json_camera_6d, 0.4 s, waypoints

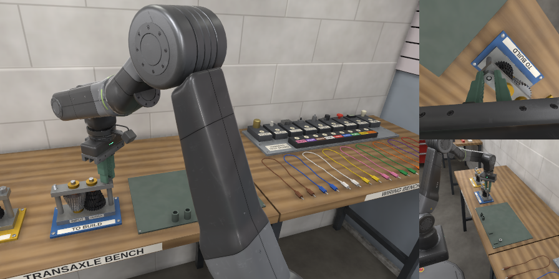R -280 100 766, -6 89 45, -34 40 -85, 16. Base. Camera 564, 6 -89 -45
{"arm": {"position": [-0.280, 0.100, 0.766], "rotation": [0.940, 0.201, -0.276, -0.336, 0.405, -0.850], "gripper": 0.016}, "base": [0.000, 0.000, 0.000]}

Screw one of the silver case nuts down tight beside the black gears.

{"arm": {"position": [-0.280, 0.100, 0.766], "rotation": [0.918, 0.224, -0.326, -0.391, 0.392, -0.833], "gripper": 0.026}, "base": [0.000, 0.000, 0.000]}
